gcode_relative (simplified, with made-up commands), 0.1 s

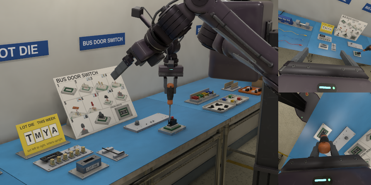R 369 -141 1103, 0 0 -100, 89 46 0, 31. L 255 463 1328, 73 -23 -64, -16 -97 16, 110. Base. Camera -199 1287 1510, 44 -86 -26, -89 -46 0

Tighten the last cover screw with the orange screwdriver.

T1 G91 G1 X-0.8 Y-0.1 Z-0.5 A-0.1 B0.0 C-11.1 S21.7
